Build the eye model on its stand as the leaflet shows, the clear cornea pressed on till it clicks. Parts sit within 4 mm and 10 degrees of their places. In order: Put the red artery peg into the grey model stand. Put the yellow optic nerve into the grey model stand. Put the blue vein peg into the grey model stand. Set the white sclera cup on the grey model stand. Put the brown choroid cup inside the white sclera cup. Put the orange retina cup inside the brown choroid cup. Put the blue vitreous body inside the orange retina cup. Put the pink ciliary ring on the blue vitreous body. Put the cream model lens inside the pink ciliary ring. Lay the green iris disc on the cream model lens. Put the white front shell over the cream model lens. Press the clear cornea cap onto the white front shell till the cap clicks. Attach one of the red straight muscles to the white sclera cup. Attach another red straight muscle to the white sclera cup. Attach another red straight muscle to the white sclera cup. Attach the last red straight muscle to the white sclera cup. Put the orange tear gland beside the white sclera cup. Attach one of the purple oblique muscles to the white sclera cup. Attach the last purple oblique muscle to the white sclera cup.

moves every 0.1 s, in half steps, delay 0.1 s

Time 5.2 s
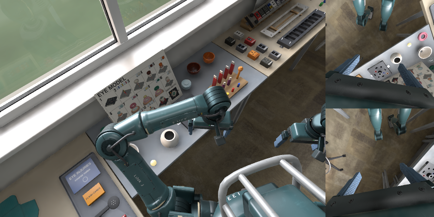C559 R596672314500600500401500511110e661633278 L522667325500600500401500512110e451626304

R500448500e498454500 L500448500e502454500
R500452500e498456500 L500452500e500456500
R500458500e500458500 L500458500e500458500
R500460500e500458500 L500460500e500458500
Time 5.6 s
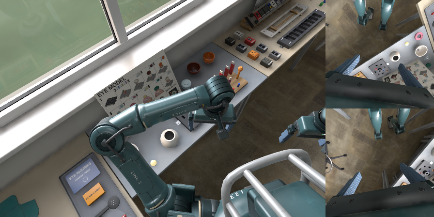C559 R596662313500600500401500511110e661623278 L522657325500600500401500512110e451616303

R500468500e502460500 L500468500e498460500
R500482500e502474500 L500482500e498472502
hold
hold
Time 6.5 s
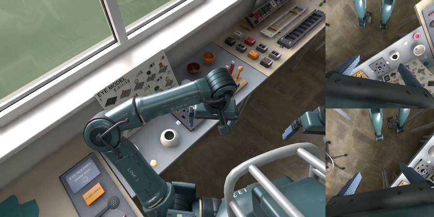C559 R596656314500600500401500511110e661615278 L522651325500600500401500512110e451608304

B515489525
B522483537
B527479547
B533475557
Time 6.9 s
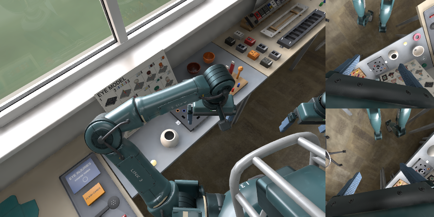C559 R595656324500600500400500503110e663615291 L521651328500600500400500504110e451608302

B538473564
B543470572
B545468576
B547466579
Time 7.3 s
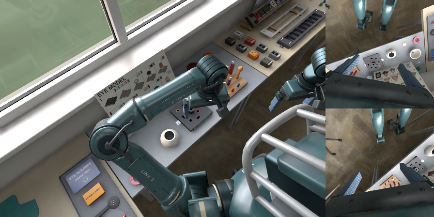C559 R592656347500600500401500483110e664615326 L517651337500600500401500484110e454608298

B548466581
B548466580
B547467579
B545468576
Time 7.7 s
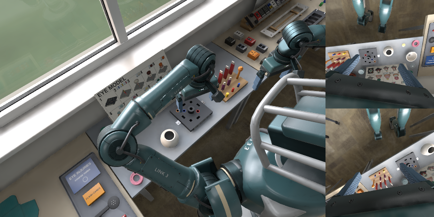C559 R581656374500600500408500461110e657615370 L511651347500600500408500462110e459608294

B542471570
B538473563
B532476555
B526480546
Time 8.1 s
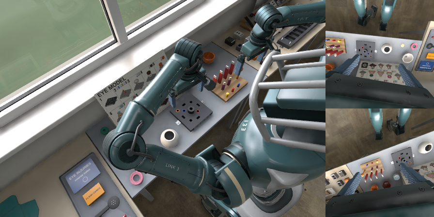C559 R567656394500600500418500443110e641615407 L504651354500600499417500444110e464608292

B520485535
B514489524
B507494512
hold
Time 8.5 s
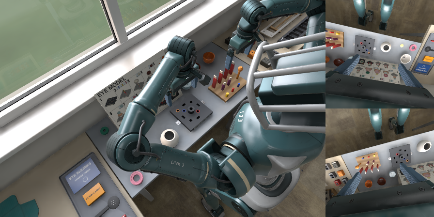C559 R559657403500600500423500436110e630615425 L500652357500600499423500436110e466608291

hold
hold
hold
R500502502500500500460 L498502500
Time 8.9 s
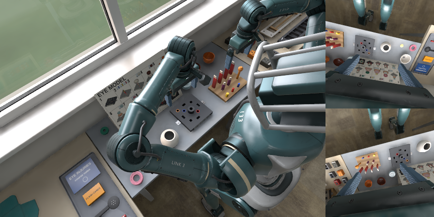C559 R559656403500600500423500436110e630615426 L500651357500600499423500436110e467608291

R504514504500500500460 L491510495
R507530507500500500460 L479524492
R512556517500500500460 L460544486
R518578524500500500460 L444562479
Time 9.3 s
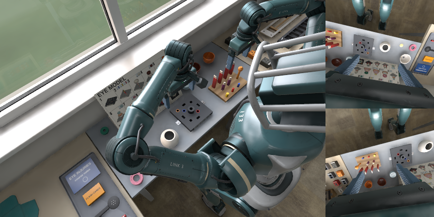C559 R560661404500600501423500436087e631617427 L497655355500600499423500436110e465610289

R523598528500500500460e534548517 L429578471e467554453
R527610531500498500460e536552515 L422586468e471560447
R527614533500498500466e536558515 L418588466500498500500e475564446
R527614533e533562513 L418590468e479566448
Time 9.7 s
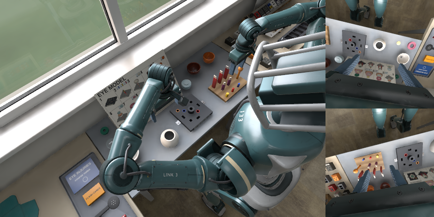C559 R565682410500600500424500435051e637627430 L482671349501600500423500436110e458621280

R527614533e533560509 L418592466e485564449
R527614533500498500500e531556505 L418592466
R527608531e524550502 L418590466
R525598528e518540500 L418588468500498502500
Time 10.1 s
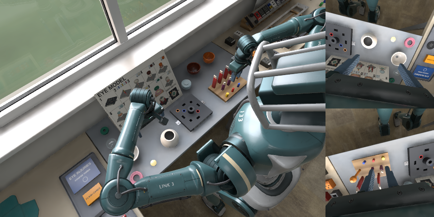C559 R571707418500600500425500434031e644640432 L465691343501600500423501436110e455635269

R520582524 L418588466
R516566521 L420588466
R512548515 L422586468
R507528509 L429578471
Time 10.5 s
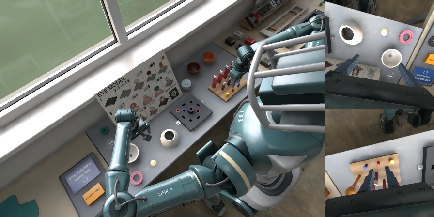C559 R575723423501600500425500434031e647647432 L448710335501600500424500435110e455646262

R503514506 L439566476
L452554479
R500500500 L467536487
L479522492
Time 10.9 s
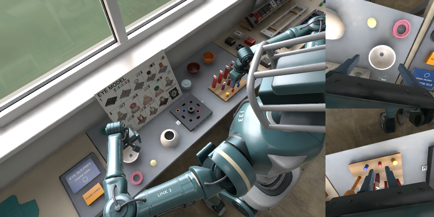C559 R576726424500600500425500434031e647649432 L436723331501600500424500435110e455650260

L489510495
hold
L500500500
hold
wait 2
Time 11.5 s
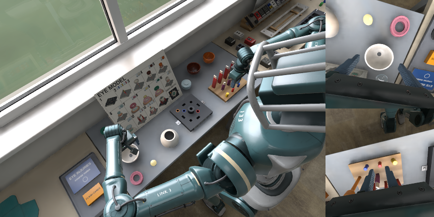C559 R576726423500600500425500434031e647649432 L434725330500600500424500435110e455651260

R500512500
R500526500
R500540500e494524505
R500544498
R500536498500500502500
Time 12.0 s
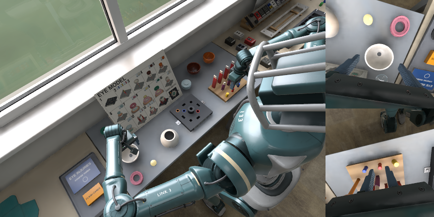C559 R576731423501600500425501434031e646651433 L434725330500600500424500435110e455652260

R500524500
hold
R500504500
hold
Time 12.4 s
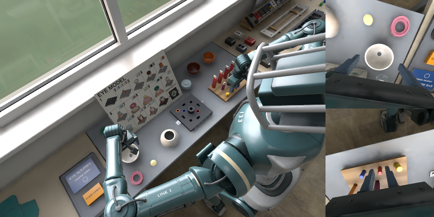C559 R576737423500600500425500434031e646654434 L434725330500600500424500435110e455652260

R500500500500500500470
hold
hold
hold
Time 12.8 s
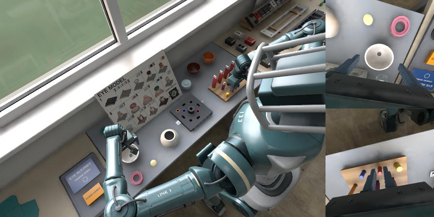C559 R576737423500600500425500434017e646654434 L434725330500600500424500435110e455652260

hold
hold
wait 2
R500486500
R500470500
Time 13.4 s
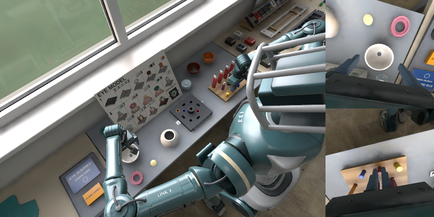C559 R576737423500600500425500434011e646654434 L434725330500600500424500435110e455652260

R496456498
R489448493500496498500
R464444477500488498500
R434448458500482500500
